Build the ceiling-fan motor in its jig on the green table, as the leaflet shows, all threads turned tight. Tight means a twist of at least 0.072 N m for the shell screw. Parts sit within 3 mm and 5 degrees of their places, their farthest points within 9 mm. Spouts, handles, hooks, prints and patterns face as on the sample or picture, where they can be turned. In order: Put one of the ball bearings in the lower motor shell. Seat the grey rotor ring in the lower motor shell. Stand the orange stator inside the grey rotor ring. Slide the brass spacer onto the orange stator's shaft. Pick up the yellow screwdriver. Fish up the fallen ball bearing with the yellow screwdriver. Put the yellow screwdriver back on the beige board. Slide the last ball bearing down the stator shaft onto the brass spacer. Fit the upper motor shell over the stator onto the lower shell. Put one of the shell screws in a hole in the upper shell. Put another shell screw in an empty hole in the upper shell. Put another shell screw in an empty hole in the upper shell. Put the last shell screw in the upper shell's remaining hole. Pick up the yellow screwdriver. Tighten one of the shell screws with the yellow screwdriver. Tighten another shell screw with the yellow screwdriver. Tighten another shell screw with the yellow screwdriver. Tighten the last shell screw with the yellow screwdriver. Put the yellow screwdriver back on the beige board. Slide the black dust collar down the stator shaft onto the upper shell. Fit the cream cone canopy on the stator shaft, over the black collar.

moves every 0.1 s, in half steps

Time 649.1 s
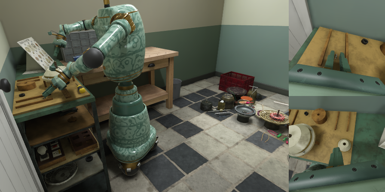C525 R325569590467582453418500558000e363519685 L353601477429553454446501584018e438546452

L499512498
L502508499
L502506499
L500502500
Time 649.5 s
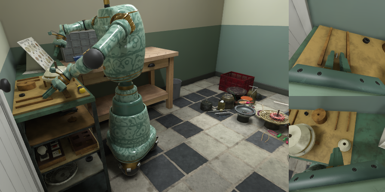C525 R325569590467582453418500558000e363519685 L353604477429554454446501584018e438547453

hold
hold
L501500502500498503489
hold
L501500502500500500500
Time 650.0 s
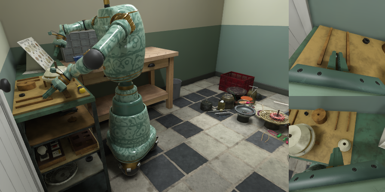C525 R325569590467582453418500558000e363519685 L353604477429553454446501584008e438548453

hold
L501500502500500500497
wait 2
L503496500
L503492500502500499500
